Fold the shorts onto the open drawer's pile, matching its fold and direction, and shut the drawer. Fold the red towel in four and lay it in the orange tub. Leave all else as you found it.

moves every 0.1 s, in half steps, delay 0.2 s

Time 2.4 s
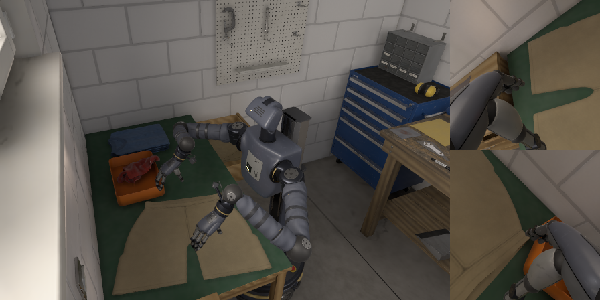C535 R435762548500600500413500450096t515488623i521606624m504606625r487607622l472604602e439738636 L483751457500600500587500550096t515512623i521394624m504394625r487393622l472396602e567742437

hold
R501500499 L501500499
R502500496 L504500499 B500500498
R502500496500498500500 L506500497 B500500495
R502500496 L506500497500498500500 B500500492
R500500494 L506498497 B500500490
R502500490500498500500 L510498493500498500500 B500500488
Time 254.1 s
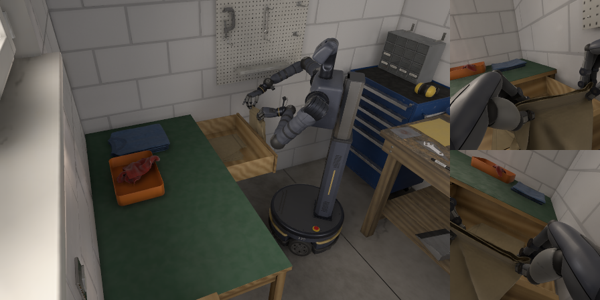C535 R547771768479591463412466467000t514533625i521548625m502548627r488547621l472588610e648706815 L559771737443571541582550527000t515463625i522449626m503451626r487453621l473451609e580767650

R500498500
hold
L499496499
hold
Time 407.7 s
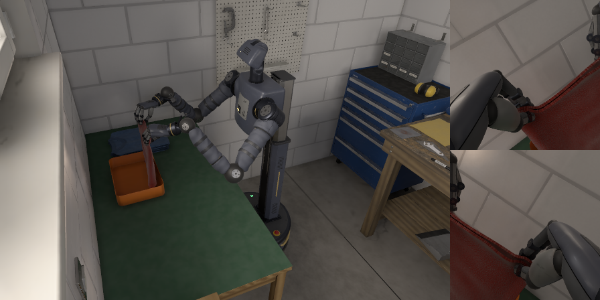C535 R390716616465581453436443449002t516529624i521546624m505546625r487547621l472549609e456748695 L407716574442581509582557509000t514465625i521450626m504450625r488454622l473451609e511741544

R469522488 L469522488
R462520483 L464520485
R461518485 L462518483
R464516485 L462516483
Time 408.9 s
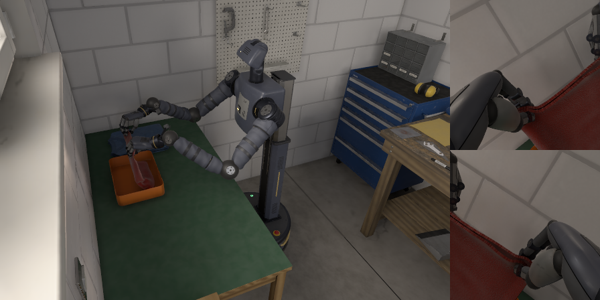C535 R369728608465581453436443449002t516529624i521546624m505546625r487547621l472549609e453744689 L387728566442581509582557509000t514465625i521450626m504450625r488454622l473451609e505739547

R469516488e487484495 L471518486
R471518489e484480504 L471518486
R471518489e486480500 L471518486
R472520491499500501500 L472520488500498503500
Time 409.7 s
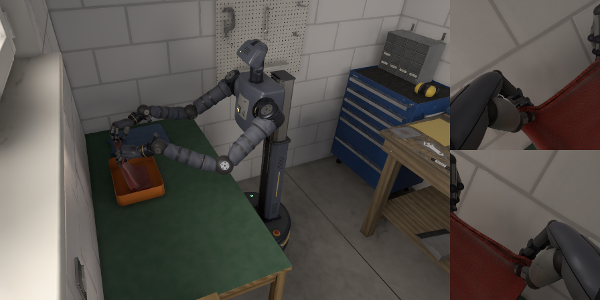C535 R357736602464580452437441450002t516529624i521546624m505546625r487547621l472549609e448737686 L374736561441580509580559509000t514465625i521450626m504450625r488454622l473451609e499735551

R476524489499500501500 L476522489
R482522492497500503500 L482524492500500503500
R487524495 L487524495500500503500
R493524498 L492524497
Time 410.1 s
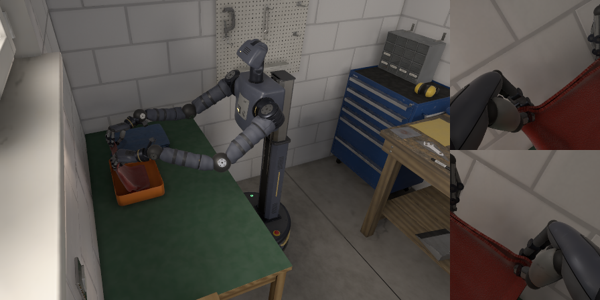C535 R351741600463579450438440450002t516529624i521546624m505546625r487547621l472549609e446734682 L368741558439579509579560509000t514465625i521450626m504450625r488454622l473451609e496732553

R496524498 L496524498
R497524500 L499524499
R499524501 L500524500
R500520500 L501522499
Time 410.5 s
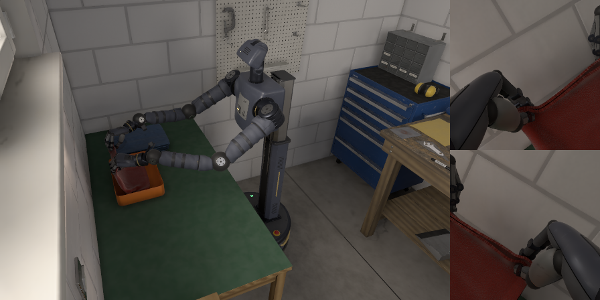C535 R350746599462578450438439451002t516529624i521546624m505546625r487547621l472549609e446734681 L367746558438578509579561509000t514465625i521450626m504450625r488454622l473451609e495732554

R500518500 L501518499
R500512500 L500512500
R500508500 L500508500
hold
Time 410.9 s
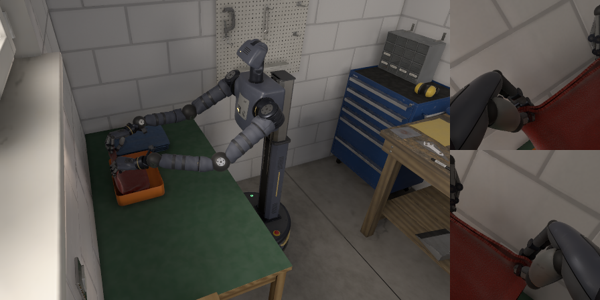C535 R349750599462578450438439451002t516529624i521546624m505546625r487547621l472549609e447734680 L367750558438578509578561509000t514465625i521450626m504450625r488454622l473451609e495733555

hold
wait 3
R504502502 L503502500
R506506503501500499500 L506506503500500497500
R510512505504500496500 L510510505500500494500
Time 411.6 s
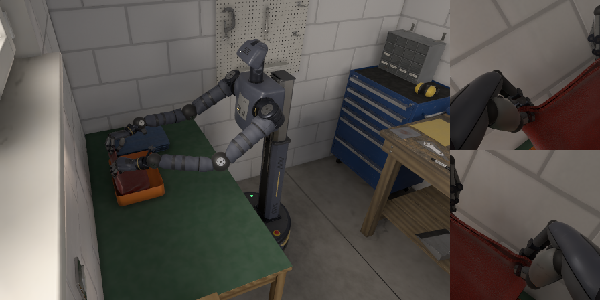C535 R349751599462578450438439451002t516529624i521546624m505546625r487547621l472549609e447734680 L367751558438578509579561509000t514465625i521450626m504450625r488454622l473451609e495733555

R511514506506500492500 L513514505500502492500
R515518508507498490500 L517518506502502487500
R518518508507498490500 L518520508502502487500
R522522509510498490500 L521520508502502487500
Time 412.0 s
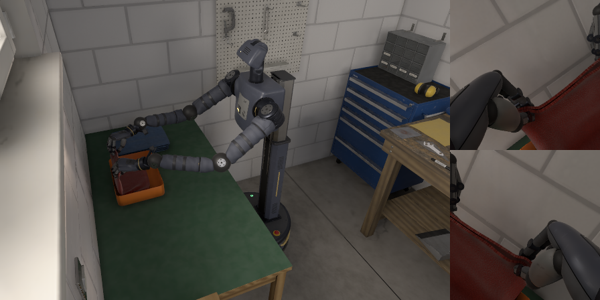C535 R351754600465580452436442449002t516529624i521546624m505546625r487547621l472549609e448736681 L368754558441580509581558509000t514465625i521450626m504450625r488454622l473451609e496734555

R524522511510498490500 L522520509500502486500
R524520511509498489500 L524520511500502486500
R525518509509500489500 L524518511500502486500
R527516511512500489500 L525516509499502484500
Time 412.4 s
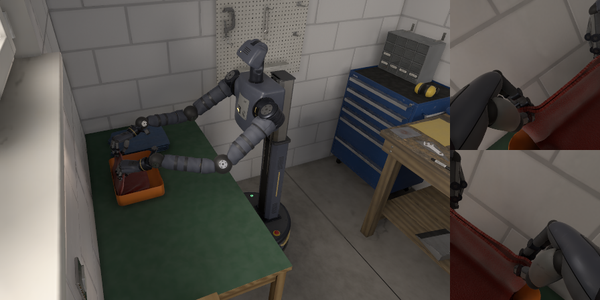C535 R356758602471586457433450445002t516529624i521546624m505546625r487547621l472549609e449738683 L373758560449586511586550508000t514465625i521450626m504450624r488454622l473451609e498735554

R528516512512498489500 L525516509499504484500
R528514512510498490500 L527518511500504486500e509498486
R528518512509500489500 L527518511500504486500e507500487
R527518511512500489500 L527518511500502486500
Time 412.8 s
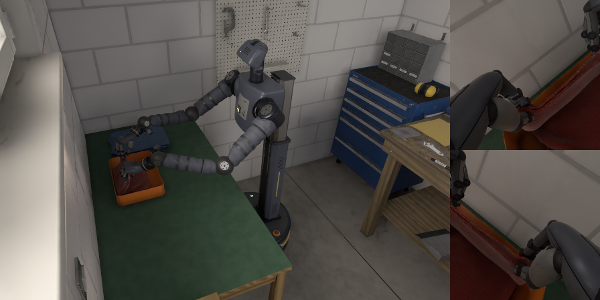C535 R362762604479590463430459441002t516529624i521546624m505546625r487547621l472549609e450740686 L378762562459590511591541506000t514465625i521450626m504451624r488454622l473451609e500737553

R527518511512498489500 L525520509501502483500
R527520511510500490500 L524520511499502484500
R527524511509500492500 L524522511499502487500
R525526512509500492500 L525526509499502487500
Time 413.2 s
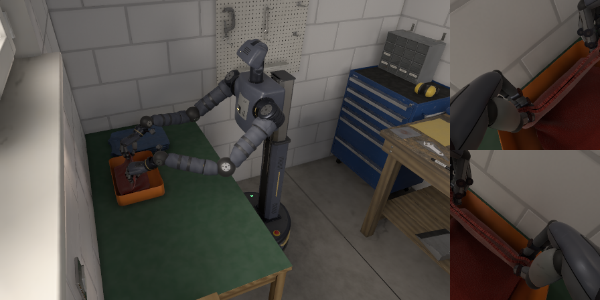C535 R368766607486594470427469438002t516529624i521546624m505545624r487547621l472549609e451742688 L384766565469594513595531505000t514465625i521450626m504451624r488454622l473451609e501737551

R524526511510500490500 L525526509499500487500
R524530511510502490500 L522528509499500487500
R521530511509502492500 L518530508499502490500
R517528509506502495500 L517528506499502490500
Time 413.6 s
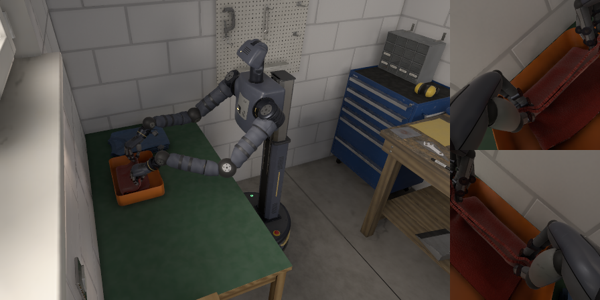C535 R373772609492597476425478437002t516529624i521546624m505545624r487547621l472549609e453744689 L390772567478597512598522504000t514465625i521450626m504451624r488454622l473451609e503739551

R515526508504500496500 L513526505
R511522506504500496500 L508520503500500494500
R507514504 L506514500
L503506500
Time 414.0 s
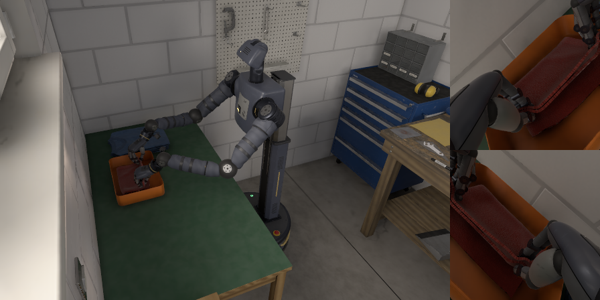C535 R378778611496598481424484437002t516529624i521546624m505545624r487547621l472549609e455747690 L393778569484598512599516503000t515465625i521450625m504451624r488454622l473451609e504740551

hold
hold
hold
Rt503528489i499488494m499496497r500503501l500502500 Lt504467485i498515493m500504497r499497500l499497501
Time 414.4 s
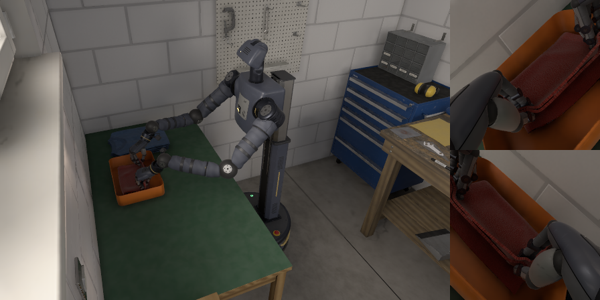C535 R379780611497598482424486437002t516529624i521546624m505545624r487547621l472549609e455747690 L394780569486598512599514503000t515465625i521450625m504451624r488454622l473451609e504741552

Rt501513496i500505501m499510501r500508501l498511502 Lt502486494i500499499m499492501r499486502l497489502
Rt500495500i501520502m499526503r499523501l499523501 Lt500509499i499482501m499480502r499477502l498478501
Rt500488500i501528501m500526501r500523500l500525500 Lt499518499i498475501m500477501r500473500l500476500
Rt499482501i501526499m500519500r501516500l501515499 Lt499523500i498479499m500481500r501482498l501484499
Rt499489501i500516499m500510499r501509499l502508499 Lt500514500i499486498l501492499
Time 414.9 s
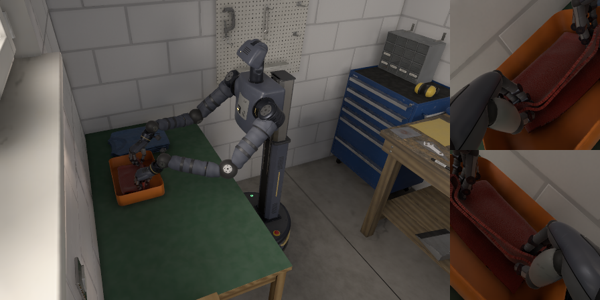C535 R379780611497598482424486437014t516530623i521557626m504561626r486561622l470564611e455747690 L394780569486598512599514503011t515466624i522441626m504438626r487437624l470436611e504741551

Rt500496501i500505500r501506499l501505499 Lt500504500i499495499l501495499
hold
Rt500501500r500503500
Li500501500
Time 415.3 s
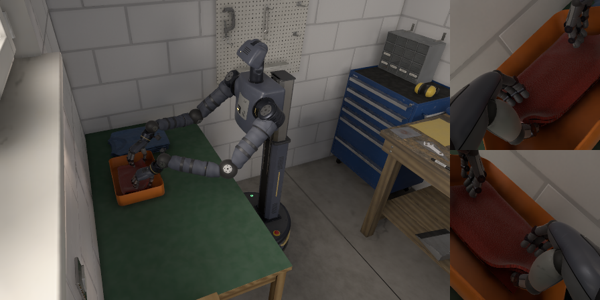C535 R379779611497598482424486437046t515516625i521577625m504576626r488575621l472578610e455747690 L394780569486598512599514503045t515484624i521423625m504424625r488424622l472423610e504741551

hold
R500500500
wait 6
R501496501 L503496500
R504488502 L504488502
R508476503 L507476502
R513464505 L511464503
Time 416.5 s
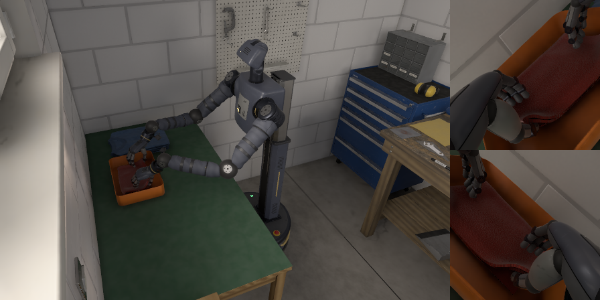C535 R379779611497598482424486437045t515517624i521576625m504576626r488577621l472579609e455747690 L395779569486598512599514503044t515483624i521424625m504424625r488424622l472421609e504741551

R513458505 L513456505
R513456505 L513456505
R510456505 L510456505
R507458504499500501500 L508458503500502503500
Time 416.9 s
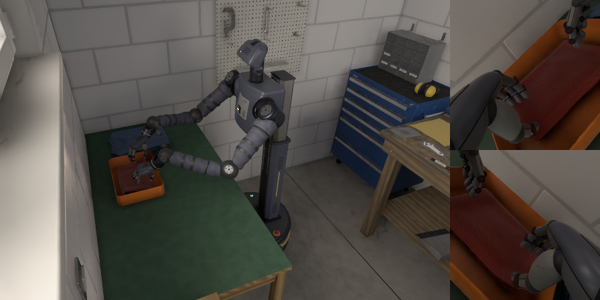C535 R381771612497598482424486437045t515517624i521576625m504576626r488577621l472579609e455747692 L397771570486598512599514503044t515483624i521424625m504424625r488424622l472421609e505740549

R506458503496500504500 L507460502500502506500
R507460502496500504500 L507462502500500506500
R507464502496500504500 L506462503500500506500
R504466502 L503464503500500506500
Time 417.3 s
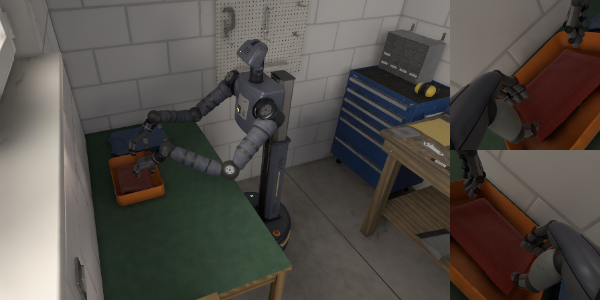C535 R382762613495598480424483437045t515517624i521576625m504576626r488577621l472579609e454746694 L398763571483598512599517502044t515483624i521424625m504424625r488424622l472421609e506739547

R501472501497500503500 L501472501e500490489
R500478500 L501480499500500503500
R501490501 L501488499
hold
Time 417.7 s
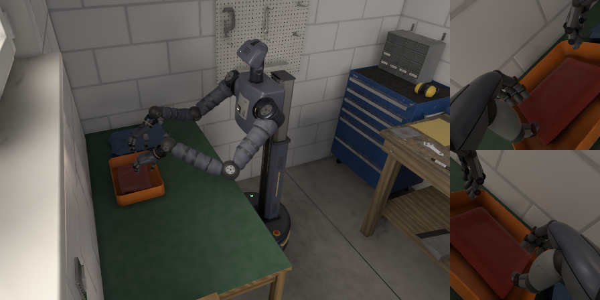C535 R383756613492597478424480438045t515517624i521576625m504576626r488577621l472579609e453745695 L399756571480597511598520503044t515483624i521424625m504424625r488424622l472421609e506738545

R500498500
hold
R500500500
R503498503500500503500t500492500i500508500m500508500r500508500l500508500 L503496500501500501500t500508500i500491500m500491500r500491500l500491500
R507490504497500503500t500484500i500516500m500517500r500516500l501513499 L507490502500500503500t500517500i500483500m500483500r500484500l500484498
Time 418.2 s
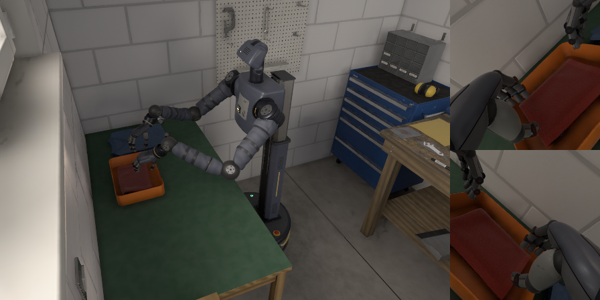C535 R383755613492597478424480438045t515517624i521576625m504576626r488577621l472579609e453745695 L399755571479597511598521502044t515483624i521424625m504424625r488424622l472421609e506737544

R511480509496500504500t500477500i500523500m500523500r500521501l501518496 L516480499500500506500t500524500i500476500m500479501r500479501l500480495
R517470512494498505500t500480499i500520499m500523499r500523500l501515494 L523470498503500509500t500520499i500480499m500479500r500477500l500485494
R524462516491498505500t500485498m500515499l500511495 L531462495502500511500t500514498i500488499m500485500l500491495
R528456521488498508500i500506498l499507496 L538456497501500513500i500495499r500492499l500494497
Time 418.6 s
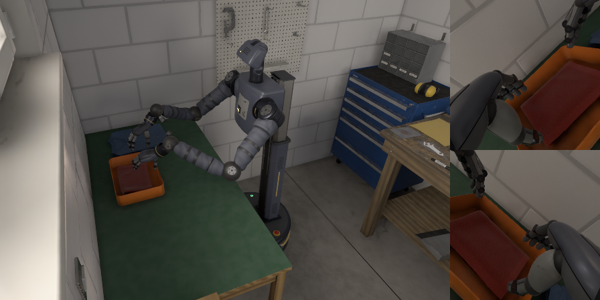C535 R385752614490596476425476438083t515498625i521596626m504596626r487595622l473595607e454746696 L401752571476596512597524502083t515503625i521403626m504405626r487405623l472403606e508737543

R530456524488498508500i500503499 L544456494502500514500
R533458524488498508500 L547458494504500513500
R535462525488498508500 L550462494504500513500
R536466527488498508500 L551468493502500514500
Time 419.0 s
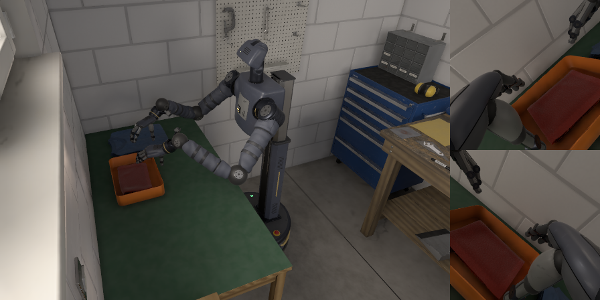C535 R390743618485593468428467439096t515488623i521605624m504606625r487607622l473602604e456748702 L409743570467593514594533503096t515512623i521395624m504394626r487393622l472397603e515739539

R535472528490498510500 L553472492502500514500
R537476528490500510500 L553476492501500513500
R540480528491504508500 L554478490501500513500
R540480528493506510500 L558482489501498513500
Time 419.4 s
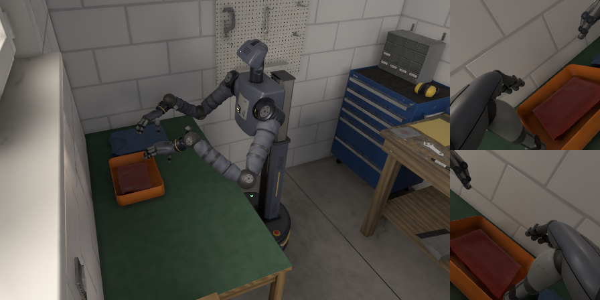C535 R398736624479589460431457442096t515488623i521606624m504606625r487607622l473601604e460751710 L419736568457589515590543504096t515512623i521395624m504394626r487393622l472396603e525741534

R542482530493506510500 L563482485500498511500
R543482531493504510500 L566482485498498513500
R546486531493504510500 L566486485498498513500
R544488532493506510500 L567490484500498511500
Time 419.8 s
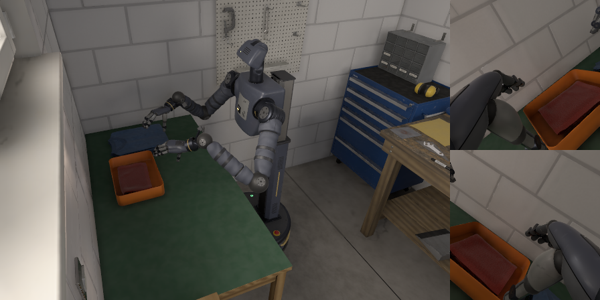C535 R406732630471585456432449447096t515488623i521606624m504606625r487607622l473601604e467755716 L432731565449585514586551505096t515512623i521395624m504394626r487393622l472396603e539743529

R544492530493506510500 L566492482500498511500
R540494528494504508500 L561494483500498511500
R532496522496504507500 L550496489500500508500
R521500516 L534498493
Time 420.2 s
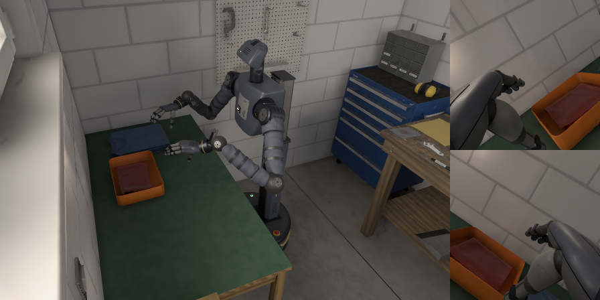C535 R415729636463580452434441453096t515488623i521606624m504606625r487607622l473601604e476758723 L446729562441580513581559506096t515512623i521395624m504394626r487393622l472396603e556741526

R511502509499502501500 L517500495499500501500
L506502497
R500500500
L500500500
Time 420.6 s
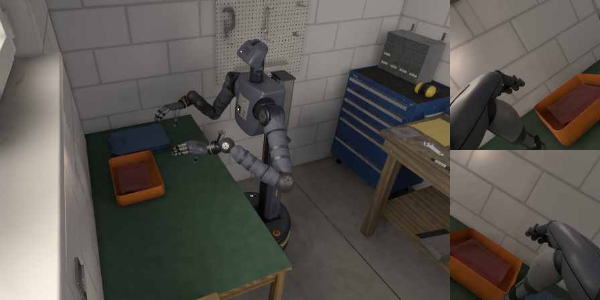C535 R419729639460578452435439456096t515488623i521606624m504606625r487607622l473601604e483760726 L452728560438578512579562506096t515512623i521395624m504394626r487393622l472396603e568739525

hold
hold
hold
hold
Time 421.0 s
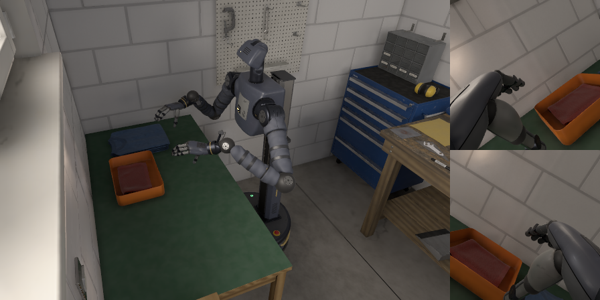C535 R419729639460578452435439455096t515488623i521606624m504606625r487607622l473601604e483760726 L452729560438578512579561506096t515512623i521395624m504394626r487393622l472396603e568739525

hold
hold
hold
hold
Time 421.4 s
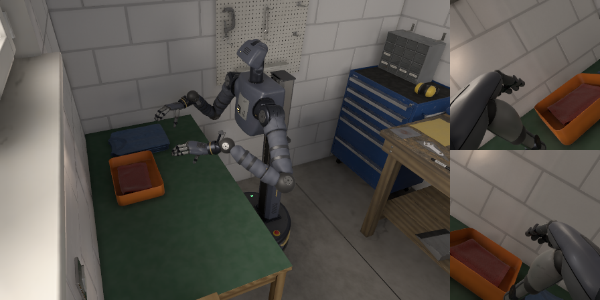C535 R419729639460578452435439455096t515488623i521606624m504606625r487607622l473601604e483760726 L452729560438578512579561506096t515512623i521395624m504394626r487393622l472396603e568739525

hold
hold
hold
hold
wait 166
done
